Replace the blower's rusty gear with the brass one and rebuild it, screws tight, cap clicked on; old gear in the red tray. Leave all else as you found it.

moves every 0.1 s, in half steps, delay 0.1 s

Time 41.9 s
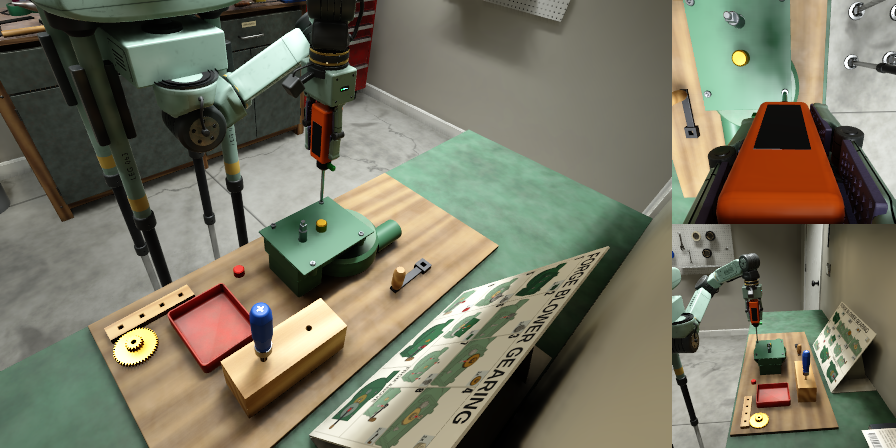C543 R501595405502600499435502576042e495569488

hold
R501518497
hold
hold
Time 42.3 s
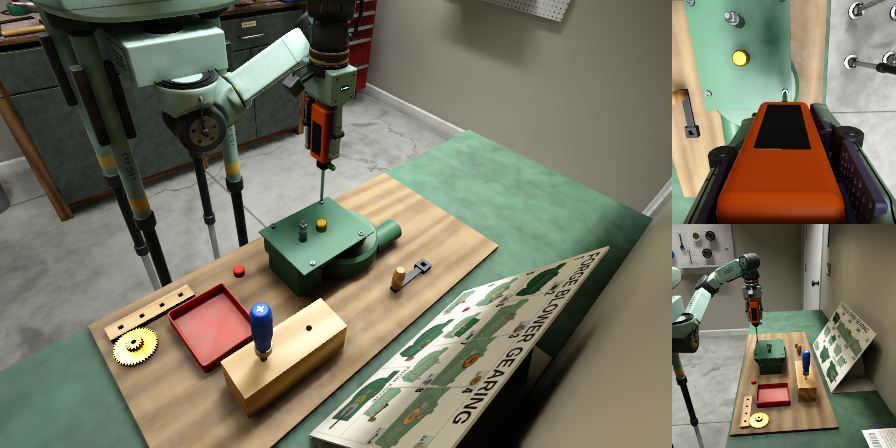C543 R501595405502600499435502576042e495569488

hold
hold
R504520499
hold
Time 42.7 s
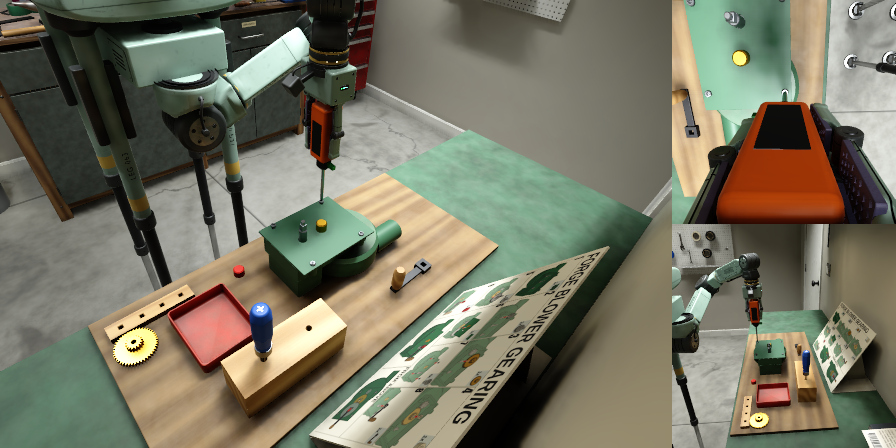C543 R501594405502600499435502576042e495569488

R502520499
R502520499
hold
hold
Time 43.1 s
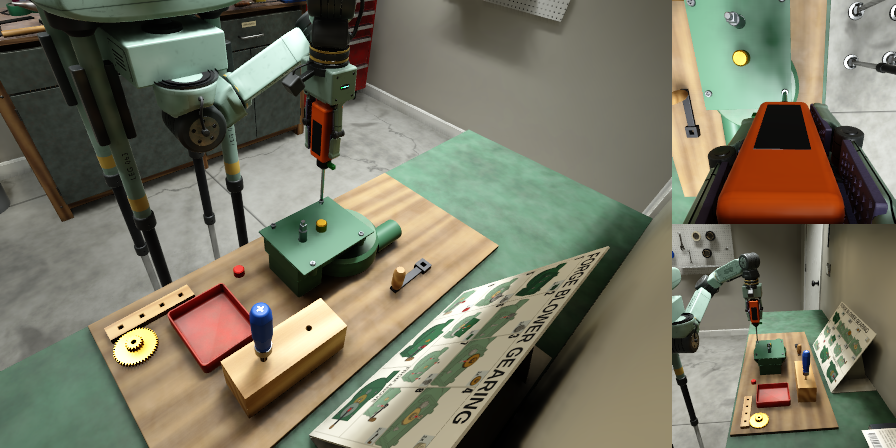C543 R501594405502600499435502576042e495569488

R502520499
hold
hold
hold
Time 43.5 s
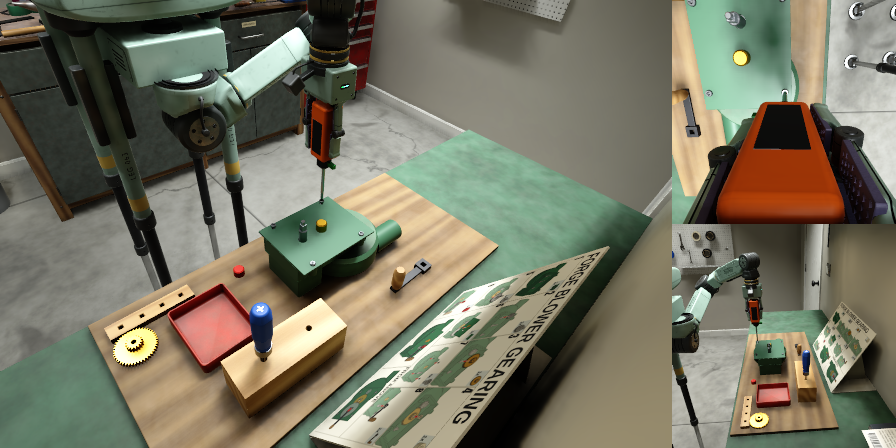C543 R501594405502600499435502576042e495569488

hold
hold
hold
hold
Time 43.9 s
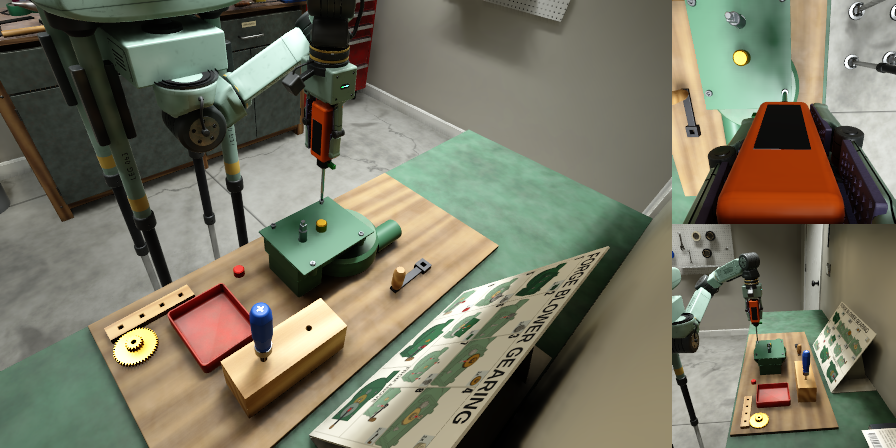C543 R501594405502600499435502576042e495569488

hold
hold
hold
hold
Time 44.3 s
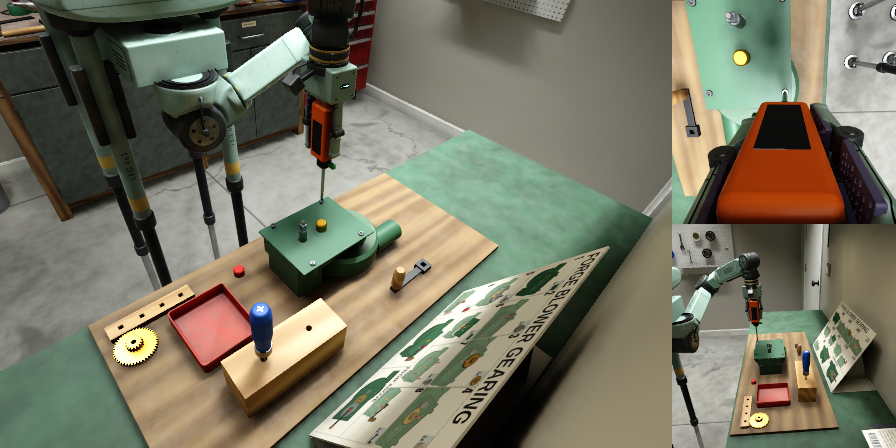C543 R501594405502600499435502576042e495569488

hold
hold
hold
hold
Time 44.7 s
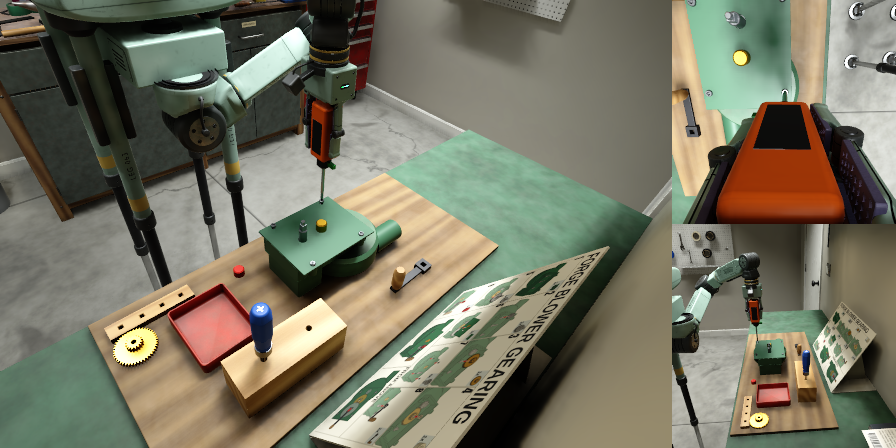C543 R501594405502600499435502576042e495569488

hold
R501510497e508510500
R501498497e513512494
R503480497e511504488
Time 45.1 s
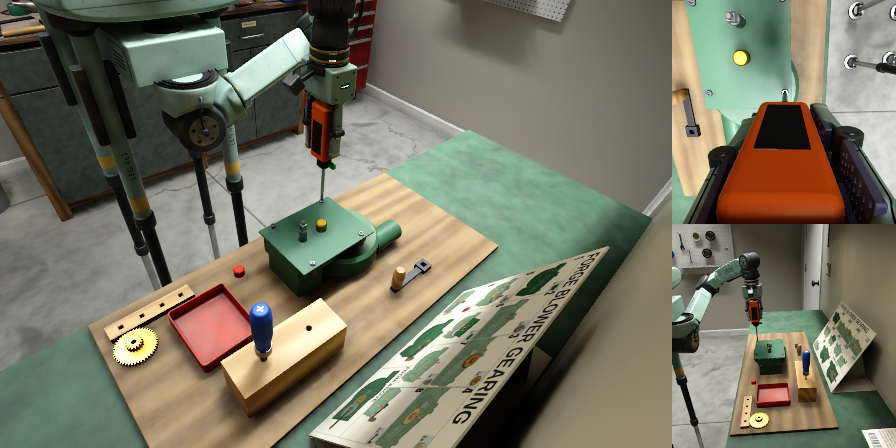C543 R501594405502600499435501576042e495569488

R506466494e512500479
R521470475e517494466
R542486453e514482456
R560496435500500500500e514476445
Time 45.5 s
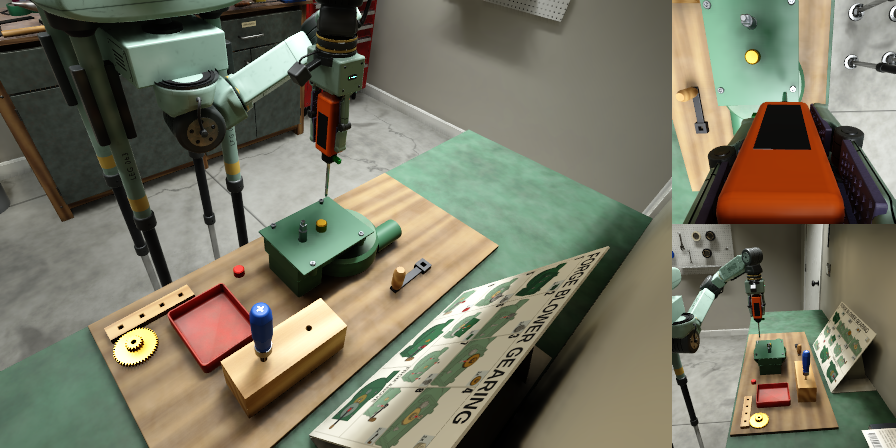C543 R506589400501600500435501576042e499568480

R567498427e520484435
R562498430
R554502439
R538504459
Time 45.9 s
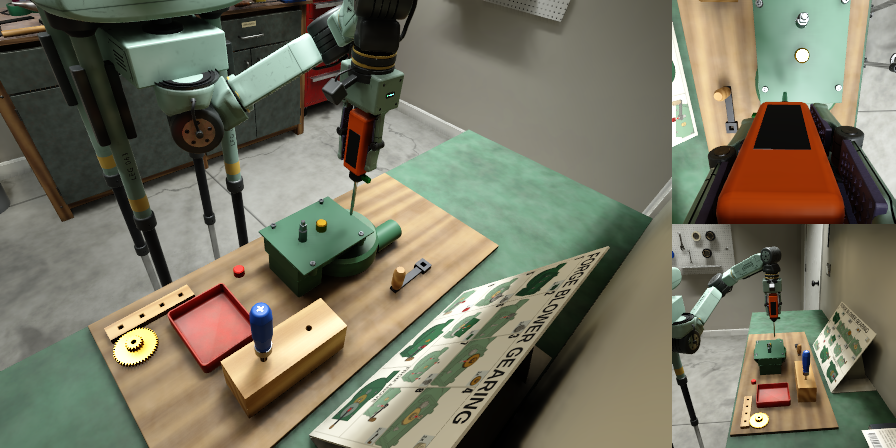C543 R519589386500600500435500576042e503566466

R521510479
R508516491
R501522497
R500522500
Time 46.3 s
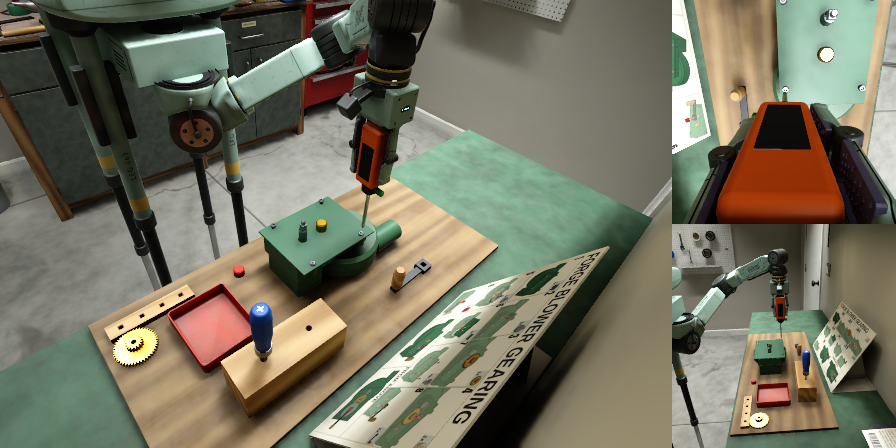C543 R521592383501600499435501576042e505567464

R500522500
R500520500
R500518500
R500518500
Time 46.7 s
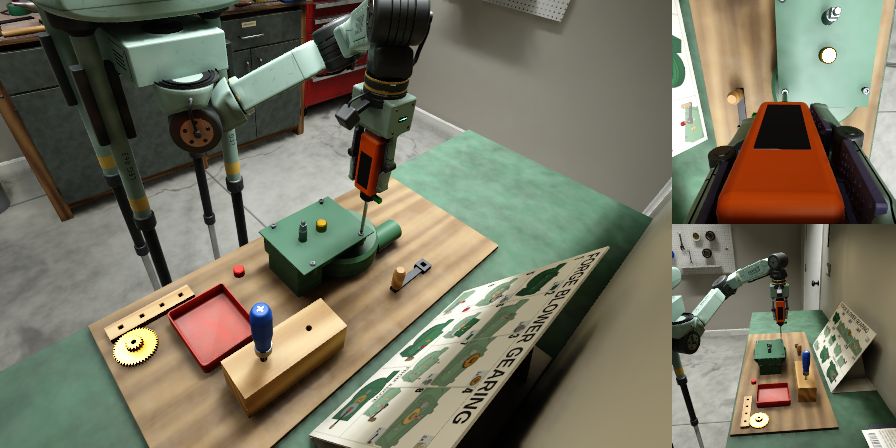C543 R521595383501600499435501576042e505569465

R502520499
hold
hold
R504520499
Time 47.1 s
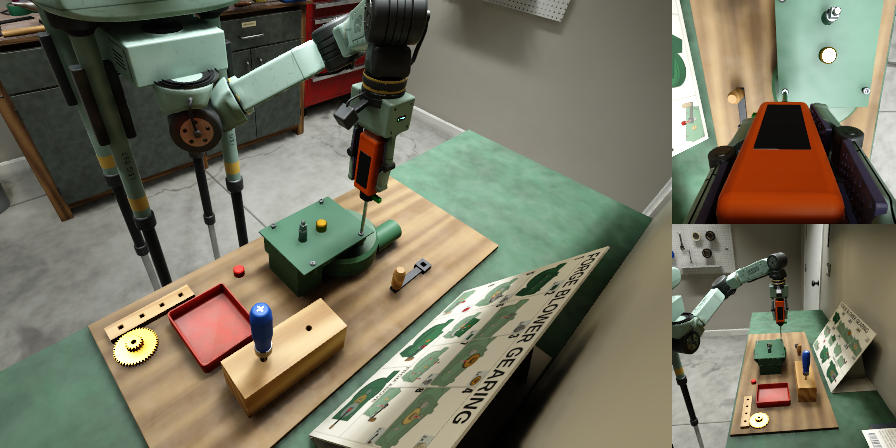C543 R521595383502600499435502576042e505569465

hold
R504520499
R504520499500500500500
hold
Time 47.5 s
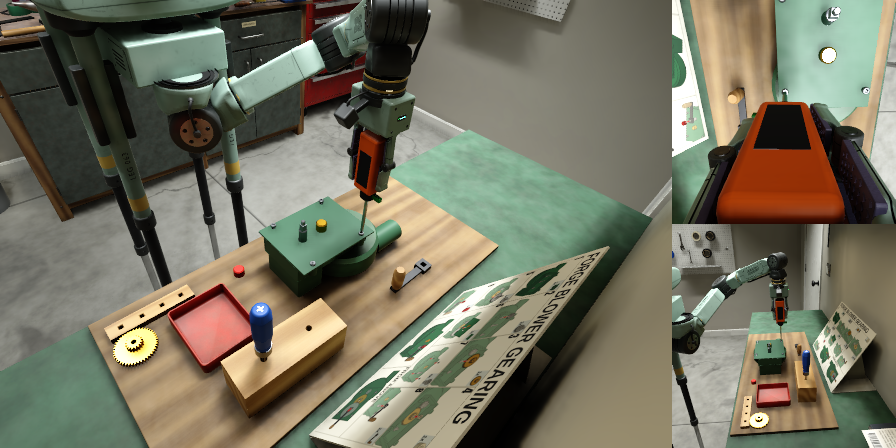C543 R521595383502600499435502576042e505569465

R504520499
hold
R504520499
hold
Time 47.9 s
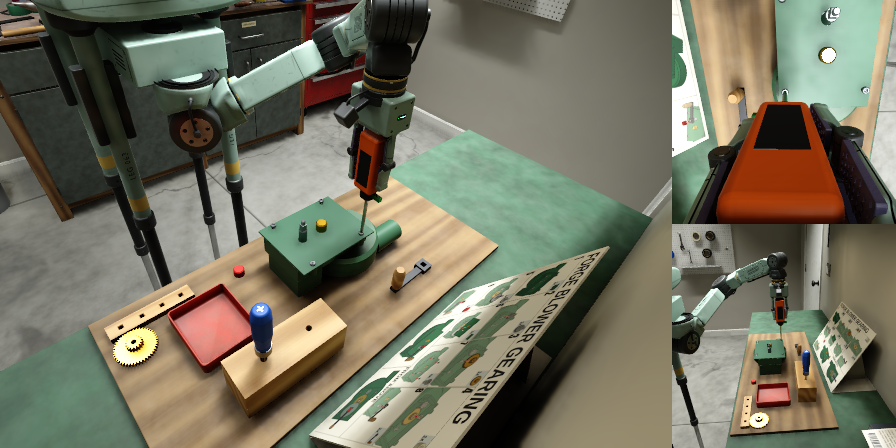C543 R521594383502600499435502576042e505569465

hold
R504520499
hold
hold
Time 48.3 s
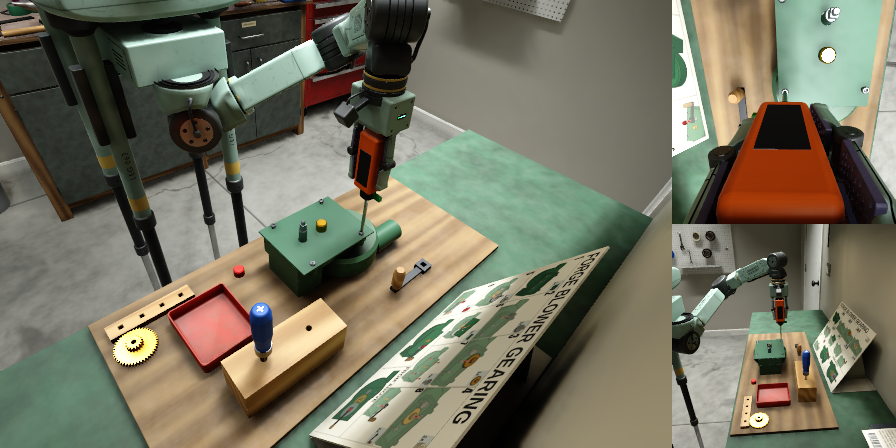C543 R521594383502600499435502576042e505569465

hold
R504520499
hold
hold
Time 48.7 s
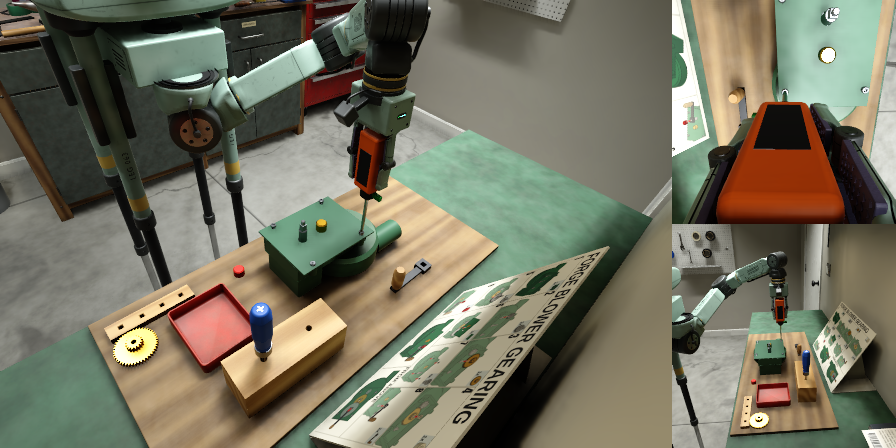C543 R521594383502600499435502576042e505569465

hold
hold
R504522499
hold
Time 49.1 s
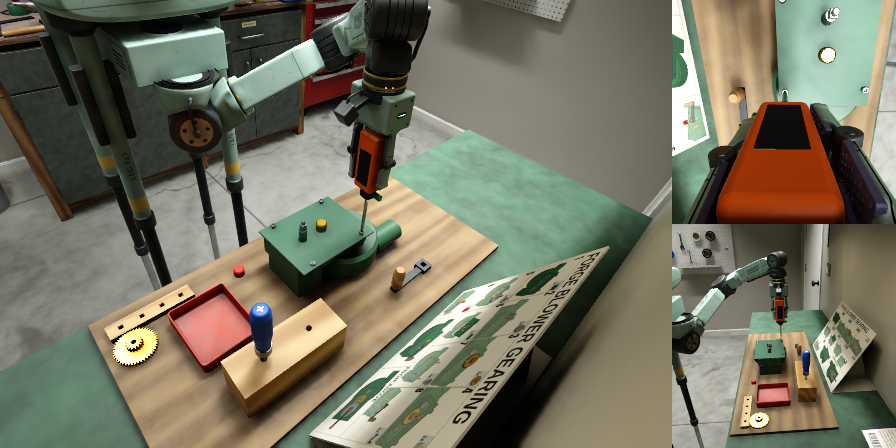C543 R521594383502600499435502576042e505569465

hold
hold
hold
hold
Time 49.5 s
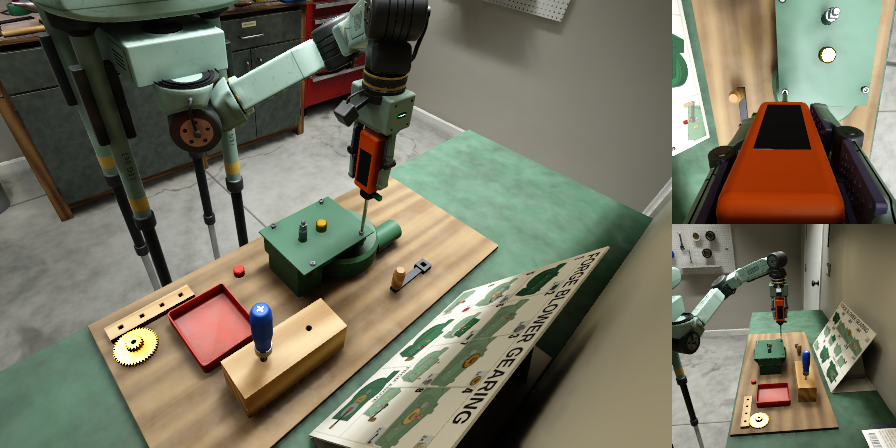C543 R521594383502600499435502576042e505569465

hold
hold
hold
hold
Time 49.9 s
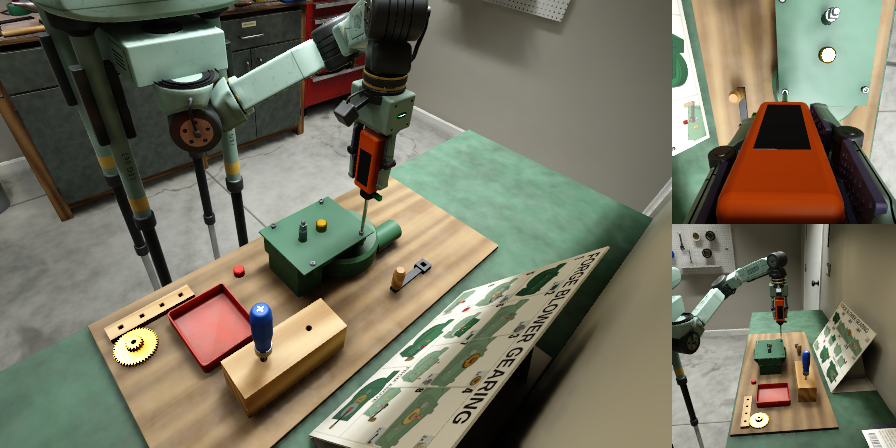C543 R521594383502600499435502576042e505569465

hold
hold
hold
hold
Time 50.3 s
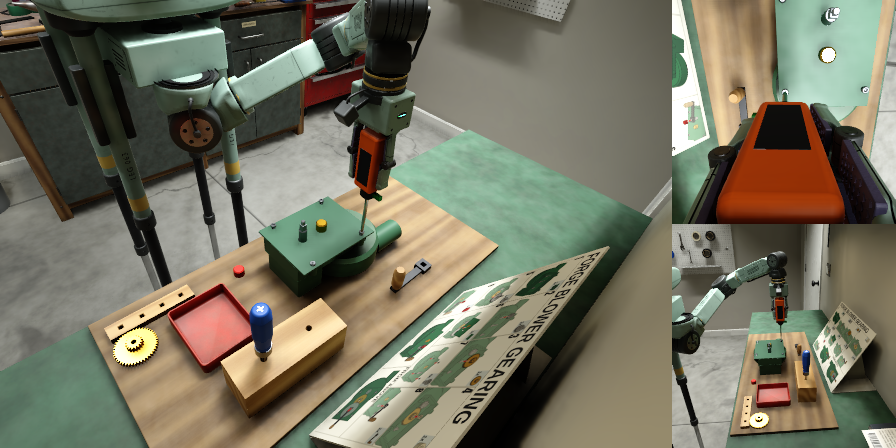C543 R521594383502600499435502576042e505569465

hold
hold
R504510499
R502498499
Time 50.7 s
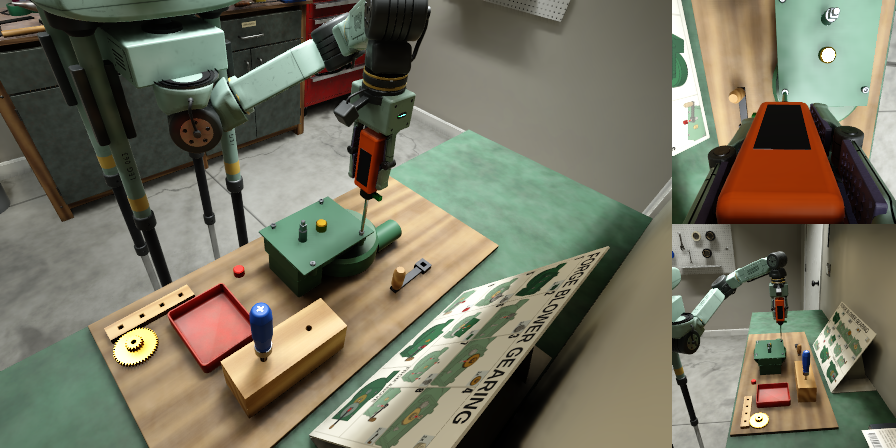C543 R521594383502600499435502576042e505569465

R501482497
R494466494
R471468475
R451484457
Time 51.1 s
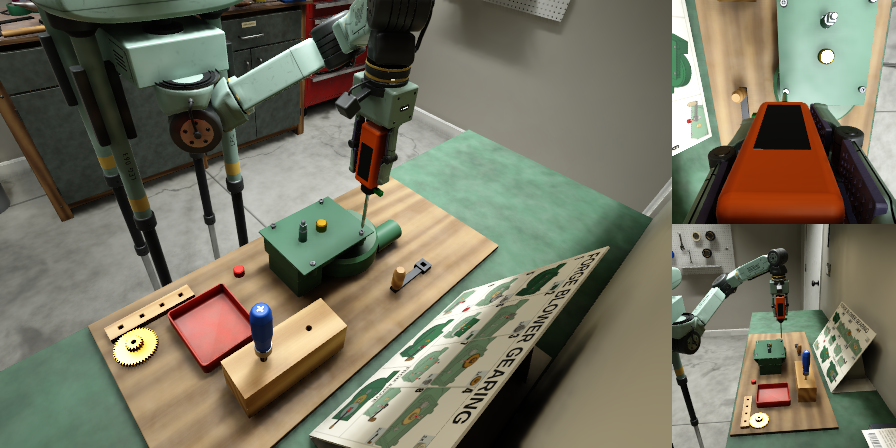C543 R519589381501600499435502576042e504566462

R435496440
R427498433
R427498435
R437500444
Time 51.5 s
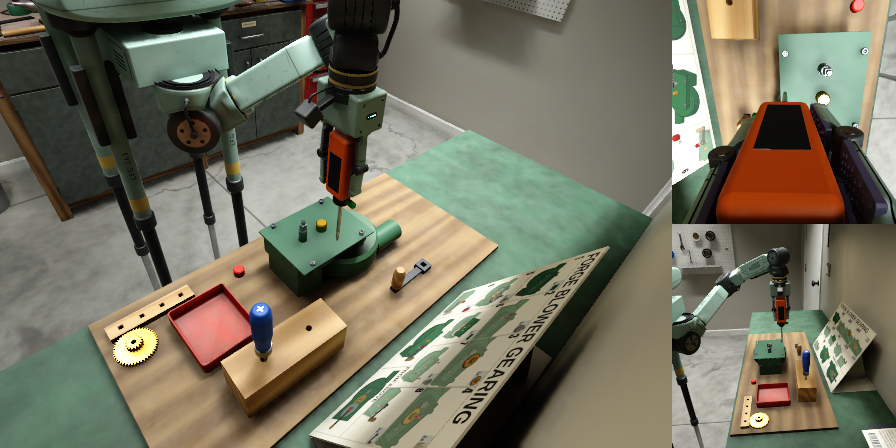C543 R507589369502600500435501576042e504563454

R459504462e495488470
R477510480e498494486
R491518492e502504499
R497522497
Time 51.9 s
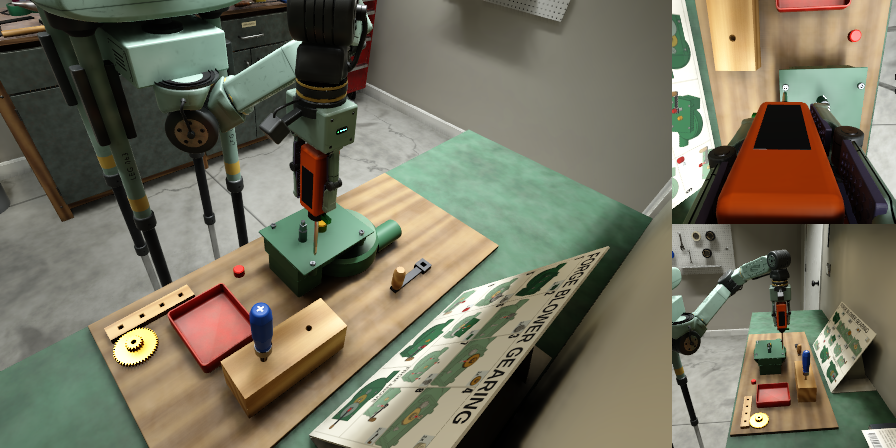C543 R499590362502600499435502576042e503560447

R500522500
R501520502
R501520502
R500520500
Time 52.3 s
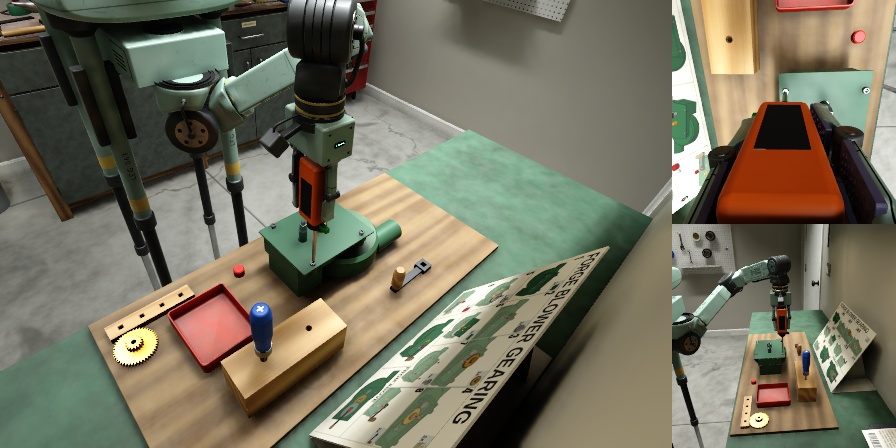C543 R498595362501600499435502576042e504562448

hold
hold
hold
hold
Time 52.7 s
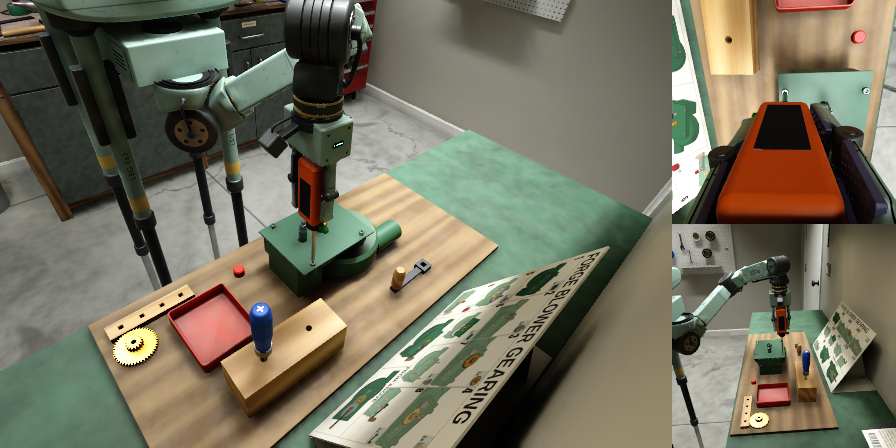C543 R498595362502600499435502576042e504562448

hold
hold
hold
hold
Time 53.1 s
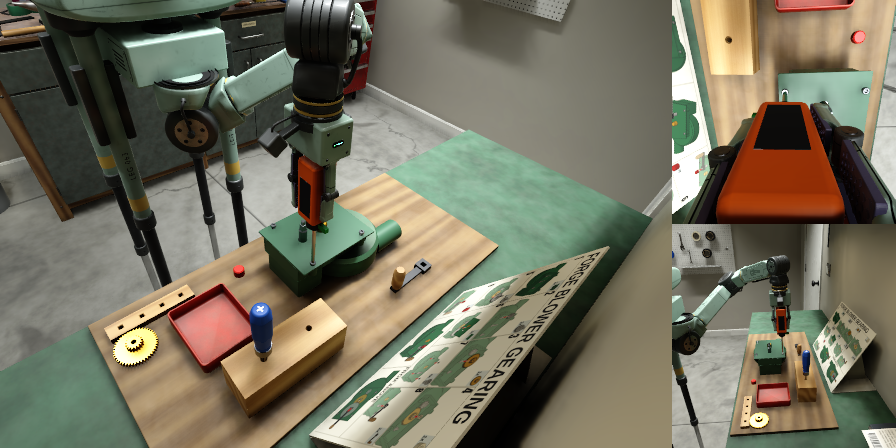C543 R498595362502600499435502576042e504562448

hold
hold
hold
R504520499
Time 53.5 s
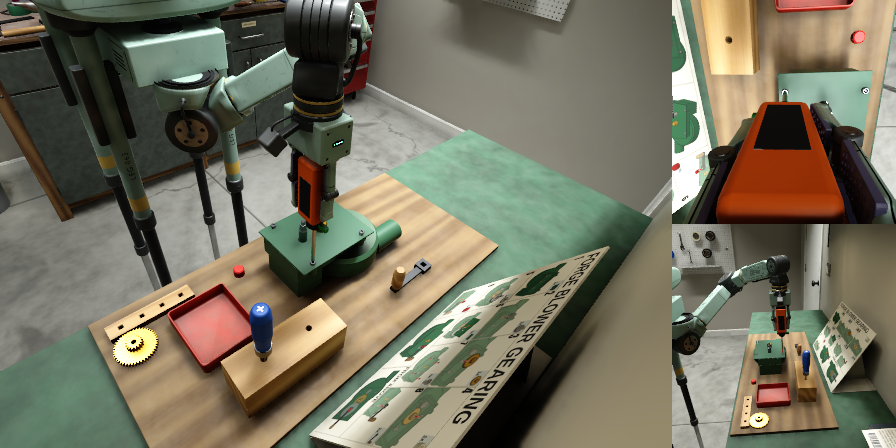C543 R498595362502600499435502576042e504562448

hold
R503520497
R503520497
hold
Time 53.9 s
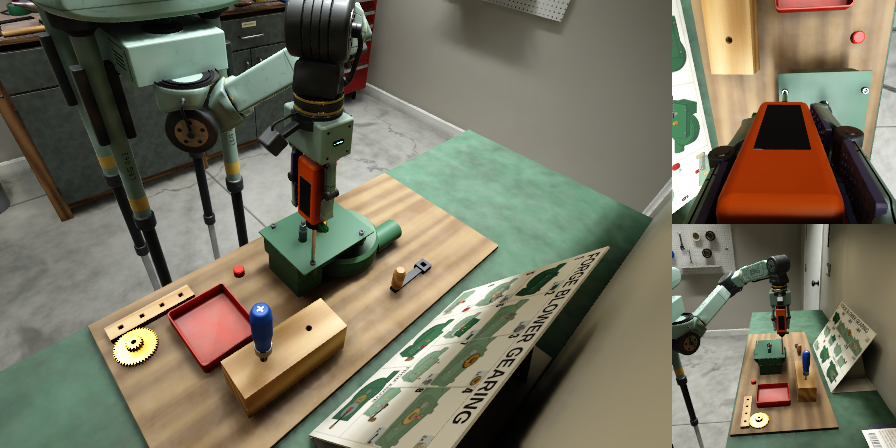C543 R498594362502600499435502576042e504562448

R504520499
hold
R504520499
hold
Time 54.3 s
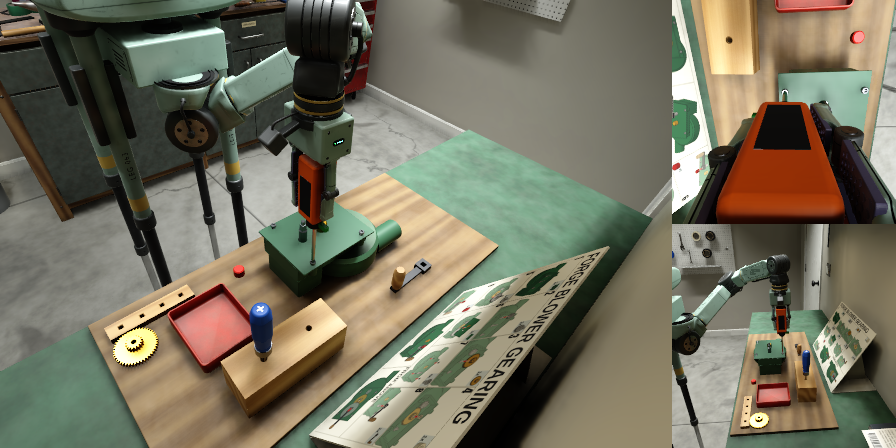C543 R498594362502600499435502576042e504562448

hold
hold
R503520497
hold
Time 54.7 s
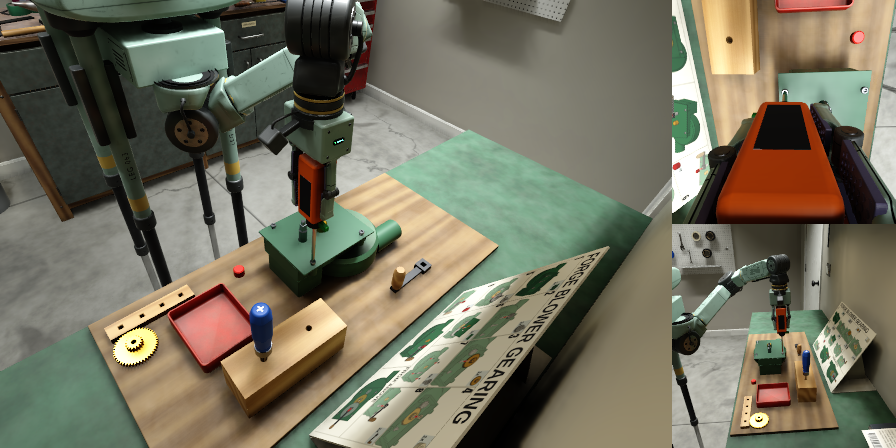C543 R498594362502600499435502576042e504562448

hold
hold
hold
hold
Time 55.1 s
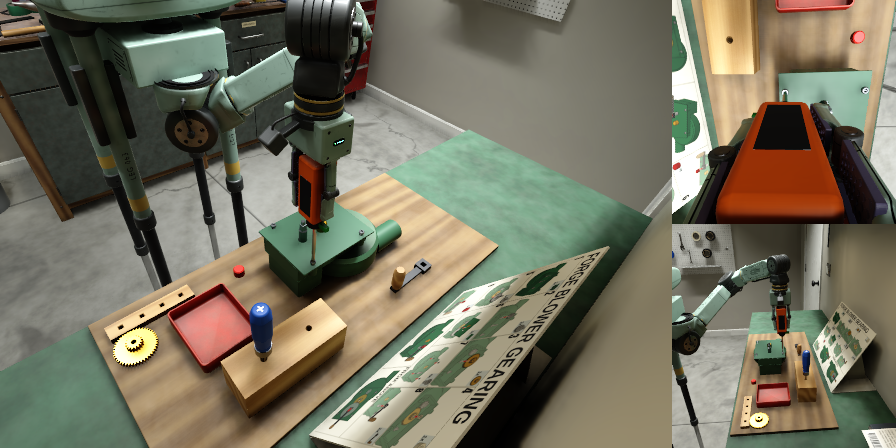C543 R498594362502600499435502576042e504562448

hold
hold
hold
hold
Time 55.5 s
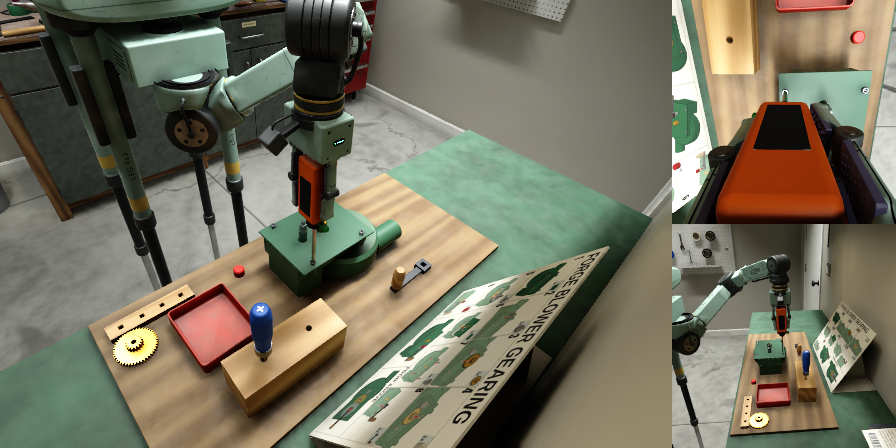C543 R498594362502600499435502576042e504562448

hold
hold
hold
hold
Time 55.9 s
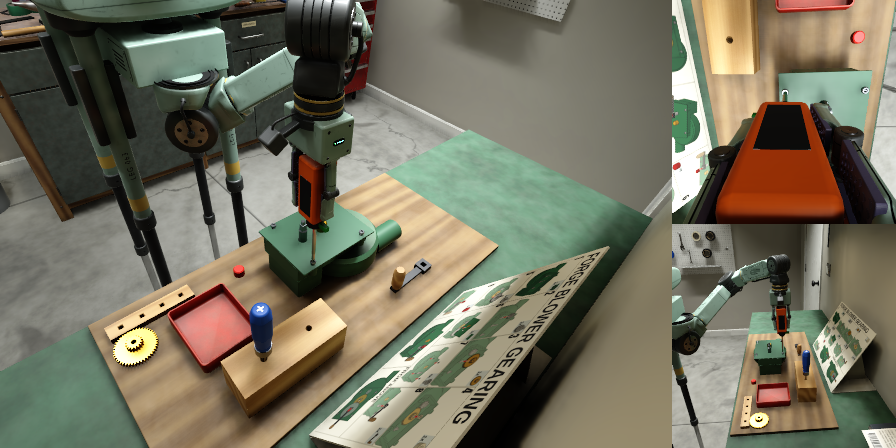C543 R498594362502600499435502576042e504562448

hold
hold
hold
hold
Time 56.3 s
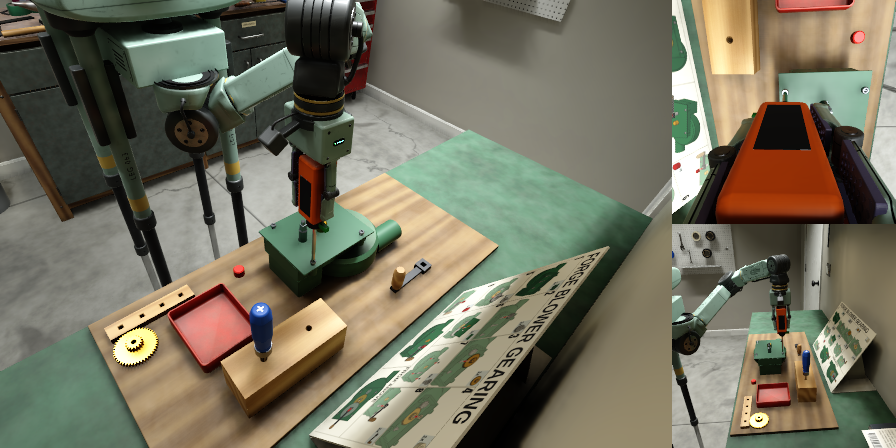C543 R498594362502600499435502576042e504562448

hold
R502508499
R502498499
R503488495500496500500
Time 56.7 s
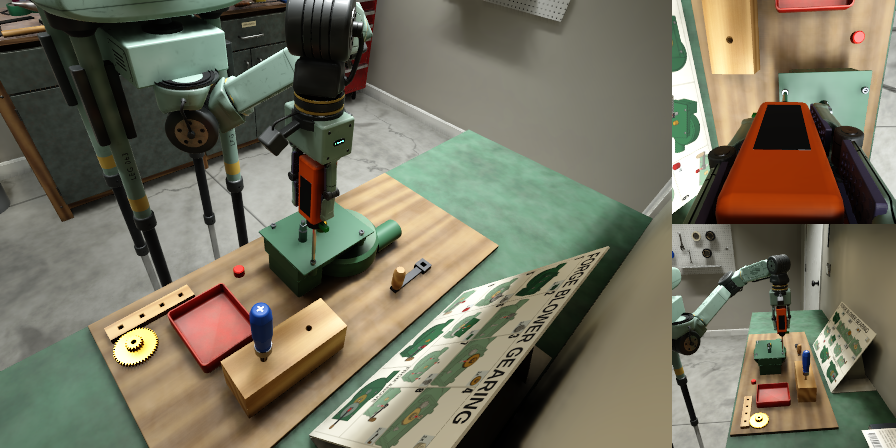C543 R499594362501600499435501576042e504562448

R501480489500490500500e503500482
R499482477499482498500e507508469
R500496466500474500500
R501504456500468500500
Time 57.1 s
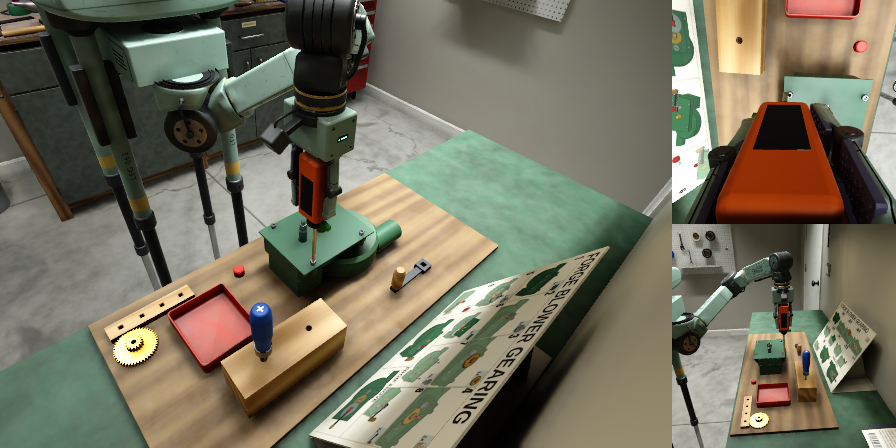C543 R499591359502600499428502569042e505562444

R500506452499464498500
R497508451497462499500e500506452
R499508450498460501500e505518448
R500510448498460501500
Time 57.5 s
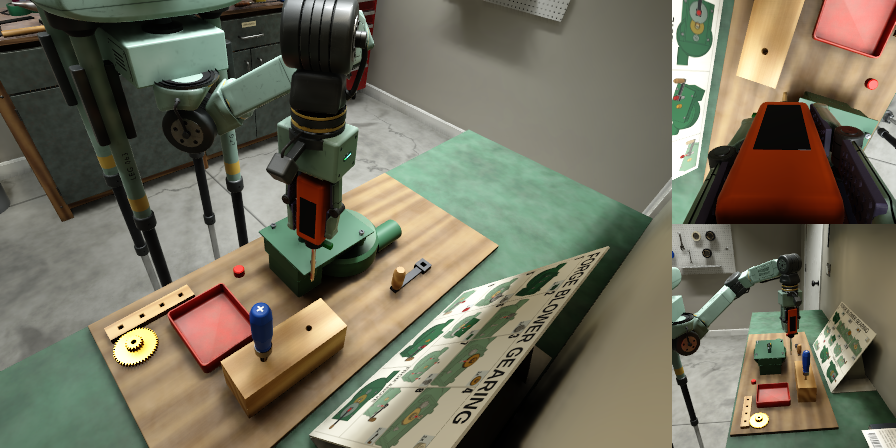C543 R499593348502600500412501548042e504561435

R499510450499460498500
R499508450499462498500
R500508454499464498500
R501508462500470500500
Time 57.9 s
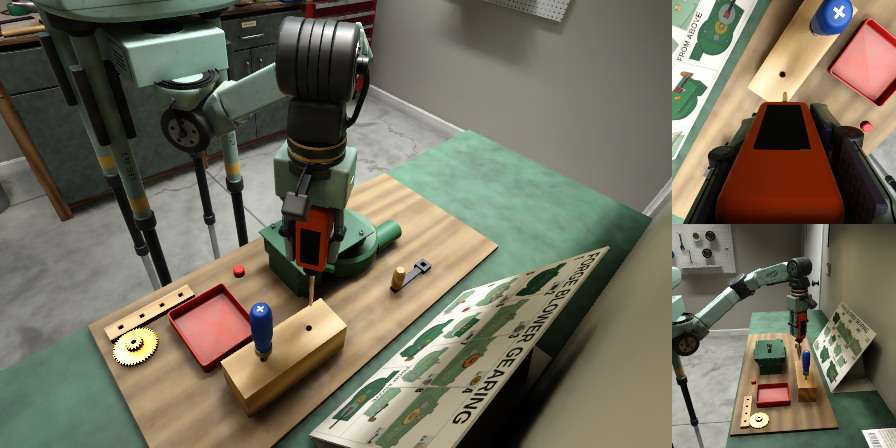C543 R499595338502600501402501521042e502562424

R499504475498480501500e499510475
R498500488498490501500
hold
R500498500
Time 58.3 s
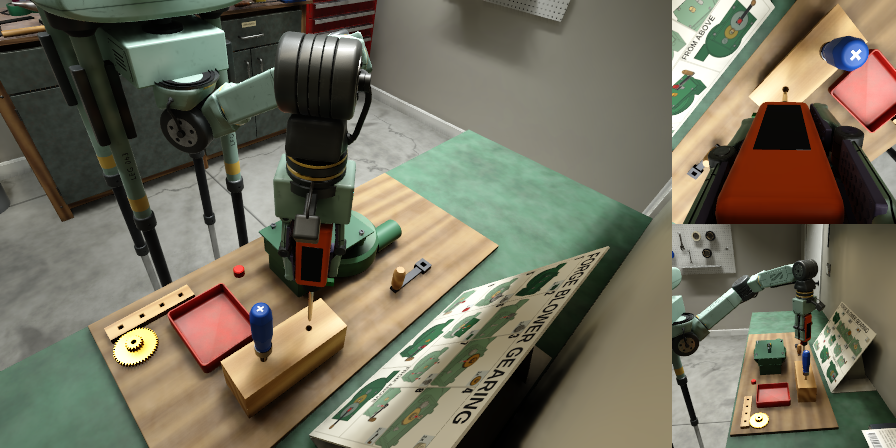C543 R499597333501600501400501508042e501563419

hold
R500500500
R498512501
R498524501
R498530501
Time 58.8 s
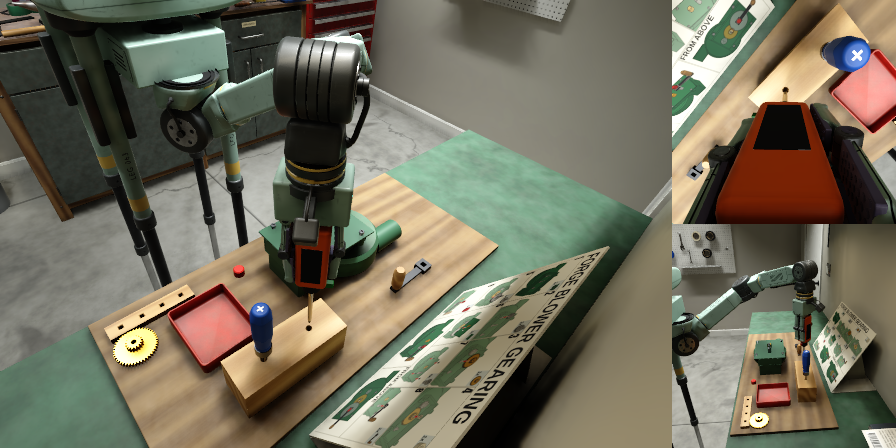C543 R498598333502600501400501508042e501564419

R500532500500498500500
R501540502
R501550502
R500554500
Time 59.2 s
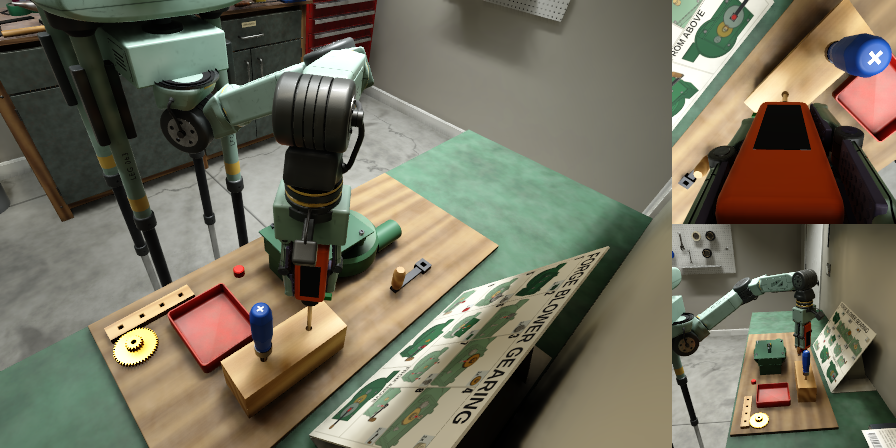C543 R498608333502600501400502507042e504568420

R500552500
R500540500
R500528500
R500510500
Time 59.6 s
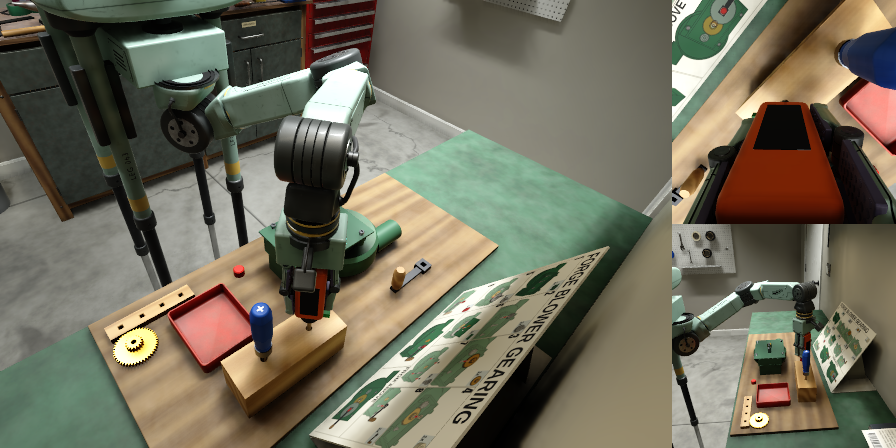C543 R498617333502600501400502507042e506571421

hold
hold
R500500500500500500524
hold
